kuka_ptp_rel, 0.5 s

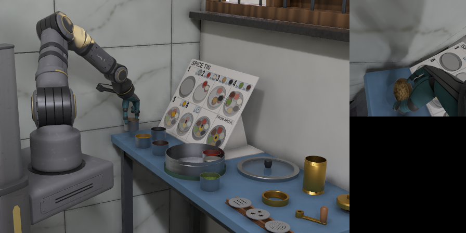R joints -51 43 -39 96 42 17 -14, 572 180 875, 0 0 -100, 100 9 0, 35, tips 12 6 105, 13 70 105, 5 37 56. Torso joints 530. Base. Camera -802 -1004 1384, 78 56 -27, 59 -81 1

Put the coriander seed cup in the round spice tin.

PTP_REL {A1 39.47, A2 -21.43, A3 24.82, A4 18.63, A5 18.05, A6 6.09, A7 -61.09}
GRIP(20.1)
SET_middle({middle_x 0.0, middle_y 0.1, middle_z -1.4})
